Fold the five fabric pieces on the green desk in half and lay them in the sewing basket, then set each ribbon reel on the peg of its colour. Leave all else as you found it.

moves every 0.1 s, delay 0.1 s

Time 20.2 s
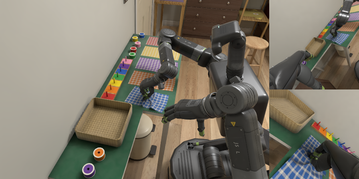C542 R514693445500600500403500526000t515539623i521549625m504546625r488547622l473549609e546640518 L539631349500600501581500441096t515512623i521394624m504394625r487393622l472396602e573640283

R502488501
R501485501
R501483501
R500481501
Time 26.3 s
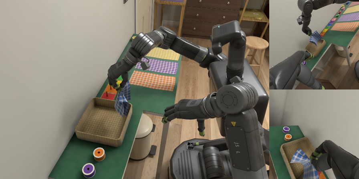C542 R478642403497600501404497472000t515539622i521549625m503546625r488547622l473549609e536620477 L540631349500600501581500441096t515512623i521394624m504394625r487393622l472396602e573639283

R484512478500496502500e495505475
R488522484
R494528492
R498528498
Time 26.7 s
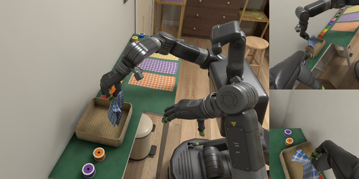C542 R473650395496600502405496469000t515539622i521549625m503546625r488547622l473549609e535624470 L540631348500600501581500441096t515512623i521394624m504394625r487393622l472396602e573639283

R501523501
R501517501
R502509501
R501503501
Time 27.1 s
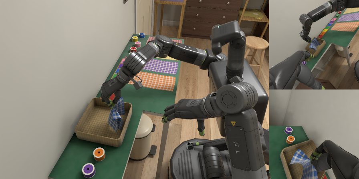C542 R473658395495600501405496469000t515539622i521549625m503546625r488547622l473549609e533628472 L540631349500600501581500441096t515512623i521394624m504394625r487393622l472396602e573639283

hold
hold
hold
hold
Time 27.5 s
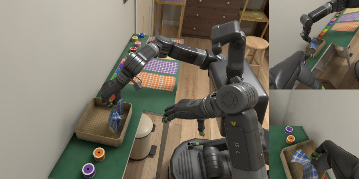C542 R472658395495600501405496469000t515539622i521549625m503546625r488547622l473549609e533628472 L540631349500600501581500441096t515512623i521394624m504394625r487393622l472396602e573639283

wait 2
R501501501
R500504501
R499508501
R498510502
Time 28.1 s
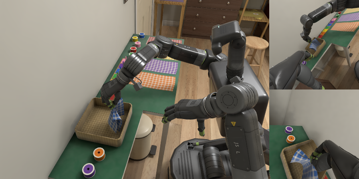C542 R472659395495600501405496469000t515539622i521549625m503546625r488547622l473549609e533629472 L540631349500600501581500441096t515512623i521394624m504394625r487393622l472396602e573639283

R496512503
R493512503500500501500
R491511503500500502500
R490510503501500503500e499503498
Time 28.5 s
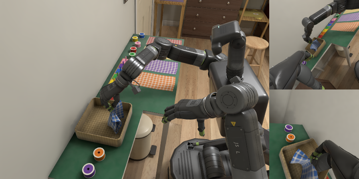C542 R470664396495600501405496469000t515539622i521549625m503546625r488547622l473549609e532631473 L540631349500600501581500441096t515512623i521394624m504394625r487393622l472396602e573639283

R489508504501500503500
R489508504501500503500
R489509503500500503500
R490510503
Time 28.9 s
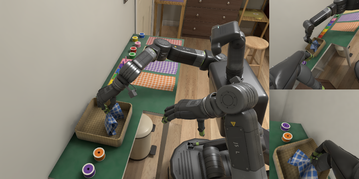C542 R466668397491600503405493469000t515539622i521549625m503546625r488547622l473549609e532633473 L540631348500600501581500441096t515512623i521394624m504394625r487393622l472396602e573639283

R490510503500500503500
R491510504
R491511504501500503500
R491510504501500503500
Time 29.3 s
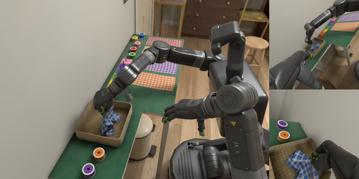C542 R461672398488599503405490469000t515539622i521549625m503546625r488547622l473549609e531636472 L540631349500600501581500441096t515512623i521394624m504394625r487393622l472396602e573639283

R492512503501500503500
R492512503500500503500
R492512503500500503500
R492511503500500503500
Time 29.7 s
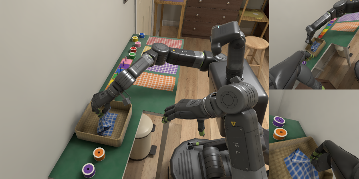C542 R457678399484599504406486469000t515539622i521549625m503546625r488547622l473549609e530640472 L540631349500600501581500441096t515512623i521394624m504394625r487393622l472396602e573639283

R493512503501500503500
R493512503501500503500
R492512503500500503500
R492511503500500503500
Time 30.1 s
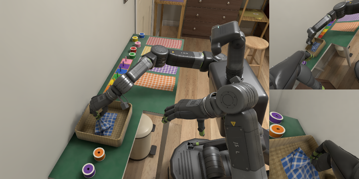C542 R453683400481598505406483469000t515539622i521549625m503546625r488547622l473549609e530643472 L540631349500600501581500441096t515512623i521394624m504394625r487393622l472396602e573639283

R493510503e500505497
R494509503501500502500e500503496
R495507502500500502500
R497506502500500502500
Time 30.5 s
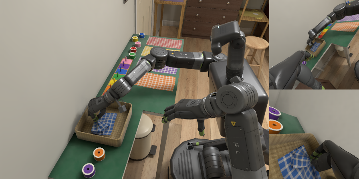C542 R450687401478597506407481469000t515539622i521549625m503546625r488547622l473549609e530644471 L540631349500600501581500441096t515512623i521394624m504394625r487393622l472396602e573639283

R498503502
hold
hold
hold
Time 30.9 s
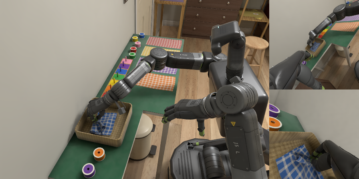C542 R449689401477597506407480469000t515539622i521549625m503546625r488547622l473549609e530646471 L540631349500600501581500441096t515512623i521394624m504394625r487393622l472396602e573639283

hold
Rt506538478
Rt504528486i498485492m502497496r499505501l499505501
Rt502504498i500505499m501512500r500511500l498512501
Rt500487502i500517501m500523502r500520500l499518500
Rt500482503i499518500m500519501r500517500l500517500
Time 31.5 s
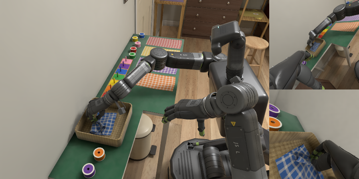C542 R449689401477597506407480469003t515539622i522556625m504558625r487559622l471561610e530646471 L540631349500600501581500441096t515512623i521394624m504394625r487393622l472396602e573639283

Rt500482502i499516500m500512500r500510500l501510499
R501498501t500493500i500506499m500503499r500504500l501505499
Rt500499500i500501500
hold
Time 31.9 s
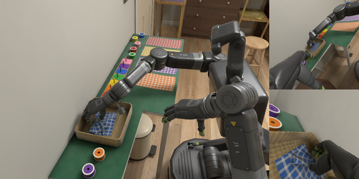C542 R449689401477597506407480469031t515523624i521570625m504569625r487569622l472572609e530645471 L540631349500600501581500441096t515512623i521394624m504394625r487393622l472396602e573639283

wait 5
R501498501
R502493501
R502487501500501499500
R503481501
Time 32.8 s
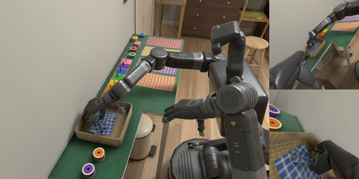C542 R449688401477597506407480469031t515524625i521570625m504569625r487570622l472572609e530645471 L540631349500600501581500441096t515512623i521394624m504394625r487393622l472396602e573639283

R504477501499502498500
R508473505499502498500
R512473509499502498500
R517477514498504497500
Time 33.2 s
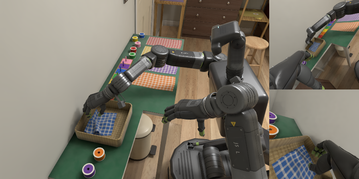C542 R451679402480598506406482471031t515524625i521570625m504569625r487570622l472572609e530641471 L540631348500600501581500441096t515512623i521394624m504394625r487393622l472396602e573639283

R519481516498506496500e504486516
R522485518498507496500e504487518
R523487519498506496500e505489521
R523490520498505496500e505492522
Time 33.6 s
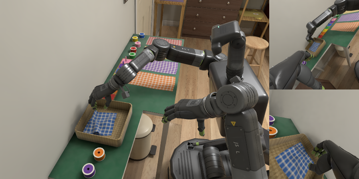C542 R459672409485599504403486480031t515524625i521570625m504569625r487570622l472572609e532635480 L540631349500600501581500441096t515512623i521394624m504394625r487393622l472396602e573639283

R522488520499505496500
R523488520499505497500
R523489519499505497500
R521490518498505497500
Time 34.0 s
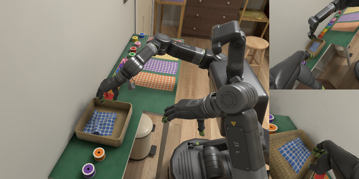C542 R468668417489599503401490487031t515524625i521570625m504569625r487570622l472572609e534632489 L540631349500600501581500441096t515512623i521394624m504394625r487393622l472396602e573639283

R519491516499505496500
R515492514499504497500
R512493510
R507496506500501499500
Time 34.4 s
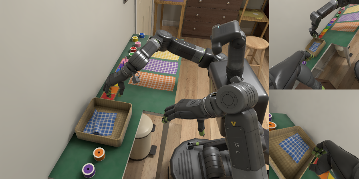C542 R474665422493600502401493492031t515524625i521570625m504569625r487570622l472572609e536630494 L540631349500600501581500441096t515512623i521394624m504394625r487393622l472396602e573639283

hold
R501499501
hold
hold
R507499508499501500500
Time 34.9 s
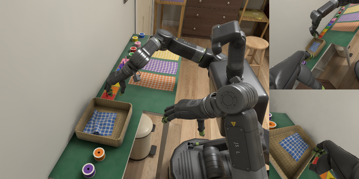C542 R475665422494600502400494493031t515524625i521570625m504569625r487570622l472572609e537630495 L540631349500600501581500441096t515512623i521394624m504394625r487393622l472396602e573639283

R513500515499502499500
R520501523499504499500e509499522
R524502528500505499500e512498526
R529502534500506498500e516497531
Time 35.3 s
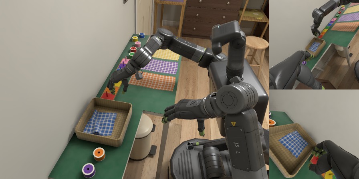C542 R479665427494600501400494496031t515524625i521570625m504569625r487570622l472572609e538630500 L540631349500600501581500441096t515512623i521394624m504394625r487393622l472396602e573639283

R531503537499506498500
R532502539499506498500
R533502538499506498500
R533502538500506497500
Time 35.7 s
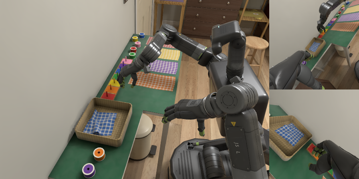C542 R492667443496600501400496505031t515524625i521570625m504569625r487570622l472572609e548631517 L540631349500600501581500441096t515512623i521394624m504394625r487393622l472396602e573639283

R533503538500506497500
R532504539500506497500
R532506539499507498500e531504530
R530509539500506499500
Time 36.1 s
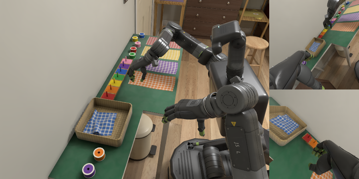C542 R505668458499600500401499513031t515524625i521570625m504569625r487570622l472572609e559633530 L540631349500600501581500441096t515512623i521394624m504394625r487393622l472396602e573640283

R529511539500505499500
R528514539500504499500
R528516539500505499500
R527519538500505500500
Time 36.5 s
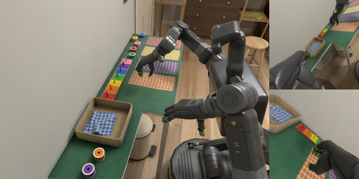C542 R516673473500600500402500520031t515524625i521570625m504569625r487570622l472572609e574639542 L540631349500600501581500441096t515512623i521394624m504394625r487393622l472396602e573640283

R524521535500505500500
R519527527500504500500
R512531517
R506529508
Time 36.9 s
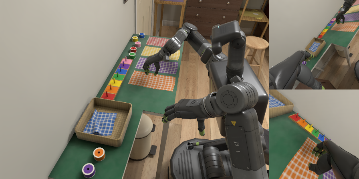C542 R524683486500600499404500526031t515524625i521570625m504569625r487570622l472572609e588646549 L540631349500600501581500441096t515512623i521394624m504394625r487393622l472396602e573640283

R502524503
R501515500
R501510499e500500500
R501505500
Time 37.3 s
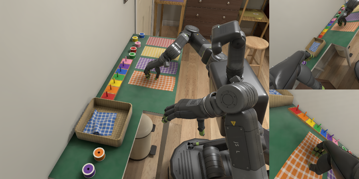C542 R525692487500600500404500526031t515524625i521570625m504569625r487570622l472572609e590648549 L540631349500600501581500441096t515512623i521394624m504394625r487393622l472396602e573640283

hold
R501501500
hold
hold
Rt500506500i500495500m500496500r500494500l500495500
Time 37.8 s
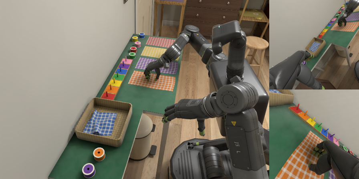C542 R525693487500600500404500526030t515524624i521570625m504569625r487570622l472572609e590648549 L540631349500600501581500441096t515512623i521394624m504394625r487393622l472396602e573640283

hold
Ri500494500m500496501r500494500l500495500
Rt500502500i500494500m500496501r500494500l501495500
Ri500494500m500495500r500494500l501495500
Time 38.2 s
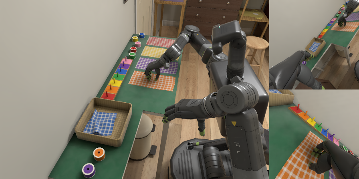C542 R525693487500600499404500526023t515526625i521564626m504565626r487563622l472566609e590648549 L540631349500600501581500441096t515512623i521394624m504394625r487393622l472396602e573640283

Ri500494500m500494500r500494499l500495500
Ri500494500m500494500r500494499l500495500
Ri500494500m500494500r500494500l500495500
Ri500494499m500494499r500495500l500495500
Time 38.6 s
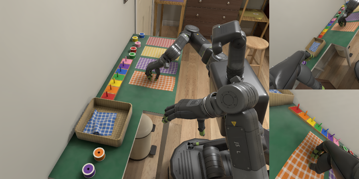C542 R525693487500600499404500526017t514526625i521556626m504558626r487555621l472560609e590648549 L540631349500600501581500441096t515512623i521394624m504394625r487393622l472396602e573640283

Ri500493499m500494499r500495500l500495500
Rm500494500r500495500l500495500
Ri500496499m500495500l500495500
Ri500497499m500495500l500495500
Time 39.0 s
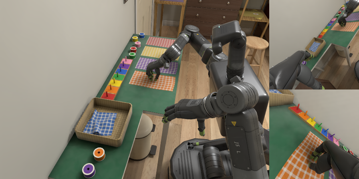C542 R525693487500600499404500526008t514526625i521548625m504550625r487548622l472552609e590648549 L540631349500600501581500441096t515512623i521394624m504394625r487393622l472396602e573640283

Rt502522494i499492497m501496498
Rt500508499i500501500m500498500
Rt500507500i500501500
Rt501504500
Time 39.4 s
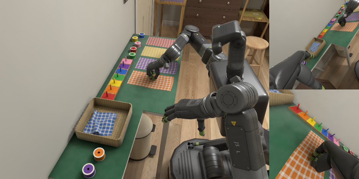C542 R525693487500600500404500526000t515535624i521547624m504546625r487547622l472549609e590648549 L540631349500600501581500441096t515512623i521394624m504394625r487393622l472396602e573640283

Rt503522492i499489496m501495497
Rt505537480i498480490m502490494
R500501501t506540475i496476486m501489493
hold
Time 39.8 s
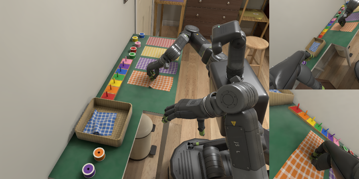C542 R525693487500600500404500526000t514543622i522547624m504544624r487547622l472549609e590648549 L540631349500600501581500441096t515512623i521394624m504394625r487393622l472396602e573640283

R501501501t508535478i496476486m502490494
hold
hold
Rt508535478
hold
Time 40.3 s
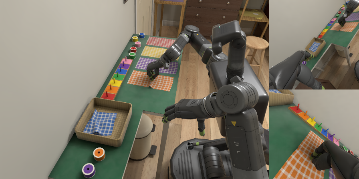C542 R525693487500600500404500526000t514545621i522547624m504545624r487547622l472549609e590648549 L540631349500600501581500441096t515512623i521394624m504394625r487393622l472396602e573640283

hold
hold
hold
hold
Rt508535477
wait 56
R501498500
R501496500
R501493500
R501490500
R501489500
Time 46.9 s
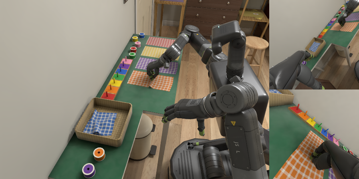C542 R525692487500600500404500526000t514545621i522547625m504545624r487547622l472549609e590648549 L540631349500600500581500441096t515512623i521394624m504394625r487393622l472396602e573640283

R500490500
R500492500t504516493i498491495m501499497r500503500l500503500
R500494500t503511495i499494497m500501499l500504500
R501496500t504520488i498487493m500497497
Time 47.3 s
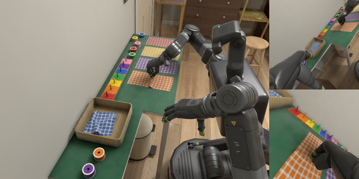C542 R525688487500600500404500526000t514545621i522550625m504547624r487549622l472550609e589647549 L540631349500600501581500441096t515512623i521394624m504394625r487393622l472396602e573640283

Rt502513493i499489496m500498499
Rt501504497i500494498m500501500
Rt500495501i501499500m500502502
Rt499493501i500502501m500503502
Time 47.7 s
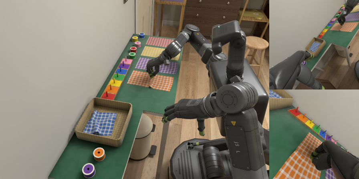C542 R525688487500600500404500526000t514544621i523548625m503548624r487550622l472553609e589647549 L540631349500600501581500441096t515512623i521394624m504394625r487393622l472396602e573640283

hold
Rm500501500
Rt503515494i499493497m500496497
Rt505531484i498483491m501491494
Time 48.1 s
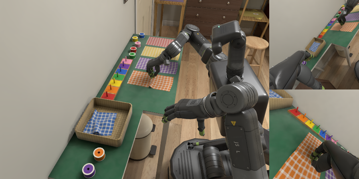C542 R525688487500600500404500526000t513539621i523549625m503550626r487550622l472553609e589647549 L540631349500600501581500441096t515512623i521394624m504394625r487393622l472396602e573640283

Rt507537477i497479488m502489493
Rt506526484i499484491m502492495
Rt505518490i501488494m502493497
Rt504509494i503494497m501495498
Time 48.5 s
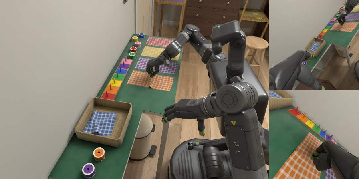C542 R525688487500600500404500526000t511547619i518548624m502551625r487550622l472553609e589647549 L540631349500600501581500441096t515512623i521394624m504394625r487393622l472396602e573640283

R500500500t504506496i504495499m501498499r500503500l500502500
R500501500500500499500t502490501i504509503m500508501r500513501l497511501
R499501500t499472503i501527504m499522502r499524501l499521501
R499501500t499467504i502528503m500526503r501518500l501521500
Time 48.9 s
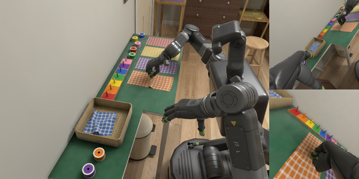C542 R525688487501600500404501526008t513536620i524558627m502560626r487564623l470564610e589647549 L540631349500600501581500441096t515512623i521394624m504394625r487393622l472396602e573640283

R499501500t500477503i500523501m501518500r501510499l502514499
R499501500t501490501i498510499m502508499r501507499l502507499
R499501500t502498500i498503498
R499501500500500499500t501501500i498499498
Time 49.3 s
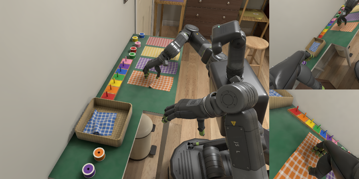C542 R524689487501600500404501526050t513514623i523579627m503578626r488577622l473579609e588647549 L540631349500600501581500441096t515512623i521394624m504394625r487393622l472396602e573640283

R499501500t501501501l500501500
R499501500m500500499
R499501500t501501501
R500501500
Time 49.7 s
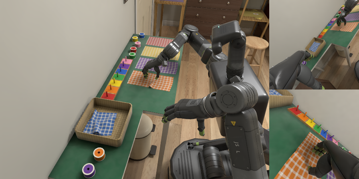C542 R523690487502600500404502526048t514515624i522578626m503578625r488578622l473580609e587647548 L540631349500600501581500441096t515512623i521394624m504394625r487393622l472396602e573640283

R500501500
R499502500499500499500i499499499
Rm501499500
R500502500
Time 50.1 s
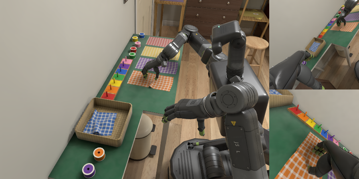C542 R523691487503600499404503526047t514516624i521578626m504578625r488578622l473580609e587647548 L540631349500600501581500441096t515512623i521394624m504394625r487393622l472396602e573640283

R501502500
R501502500t501501500
R501503500
R501504500
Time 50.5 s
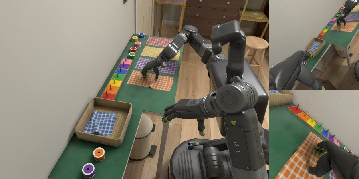C542 R523692487503600499404503526046t515516624i521577625m504577625r488578622l473580609e587648548 L540631349500600501581500441096t515512623i521394624m504394625r487393622l472396602e573640283

R501504500
R501503500
R501504500m499501500
hold
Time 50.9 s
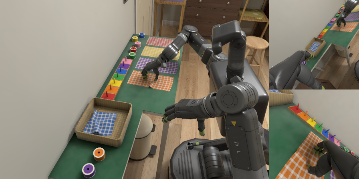C542 R522693487502600499404502526045t515516624i521577625m504576625r488578622l473580609e587648548 L540631349500600501581500441096t515512623i521394624m504394625r487393622l472396602e573640283

hold
R502504501500500499500t500502501i501499501m500498501r500497500l500498500
Rt500504501i501496501m500496501r500495500l500496500
Rt500505500r500495500l500496500
R502504500t500505500i500495500m500495500r500495500l500496500
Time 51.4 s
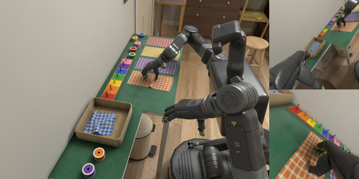C542 R522693487501600499404501526042t515518625i521576625m504575625r488575622l473578609e587648548 L540631349500600501581500441096t515512623i521394624m504394625r487393622l472396602e573640283

Rt500505500i500494500m500495500r500495500l500496500
Rt500504500i500494500m500495500r500495500l500496500
Rt500505500i500499500m500495500r500495500l500495500
Rt500505500m500494500r500495500l500495500
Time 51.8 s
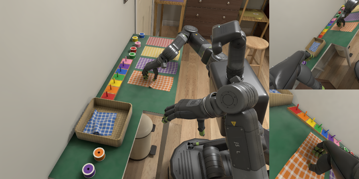C542 R522693487501600499404501527032t515525625i521574626m504569626r488568622l472572609e587648548 L540631349500600501581500441096t515512623i521394624m504394625r487393622l472396602e573640283

Rt500505500m500494500r500495500l500495500
Rt499505500m500494500r500495500l500495500
Rt499504500m500494500r500495500l500494500
Rt500505500m500494500r500495500l500494500
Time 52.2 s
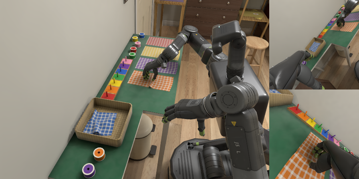C542 R522693487501600499404501527024t515530625i521575626m504564626r488562622l472566609e587648548 L540631349500600501581500441096t515512623i521394624m504394625r487393622l472396602e573640283

Rt500505500m500499500r500495500l500494500
Rt500505500r500495500l500494500
Rt500505500r500495500l500494500
Rt500505500r500495500l501494500
